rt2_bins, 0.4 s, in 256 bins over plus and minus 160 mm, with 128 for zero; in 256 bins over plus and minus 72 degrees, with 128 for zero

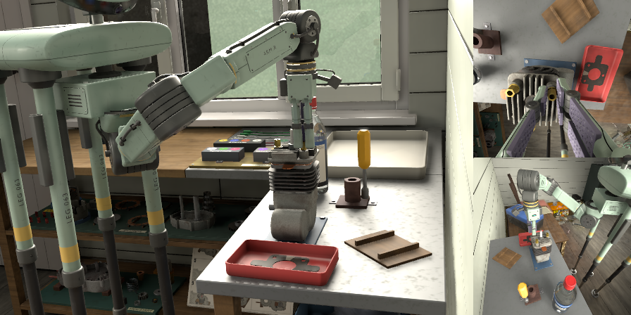R 588 201 234, 0 -1 -100, 45 -89 0, 14. Base. Camera 1313 -813 536, -65 71 -26, 75 66 -8

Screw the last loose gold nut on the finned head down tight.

0 128 126 128 128 128 45 237 128 128 128
